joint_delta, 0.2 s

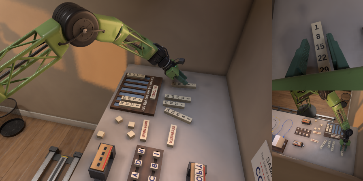R joints -3 64 65 -71 34 -79, 1223 -69 39, 56 -51 -66, -67 -74 0, 39. Torso joints 604. Base. Camera 490 -624 702, 44 63 -64, 82 -57 0

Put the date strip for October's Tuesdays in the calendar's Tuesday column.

R500504500494499506500 B500500500
